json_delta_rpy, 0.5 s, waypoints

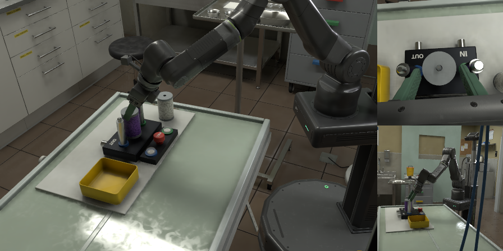R 765 121 135, 45 -20 -87, -41 -91 0, 65. Camera 633 1154 783, -3 -82 -57, -100 6 -4

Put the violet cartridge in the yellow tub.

{"arm": {"position": {"x": 12.0, "y": -5.7, "z": -19.6}, "rotation": {"roll": 0.0, "pitch": -0.2, "yaw": 0.0}}}
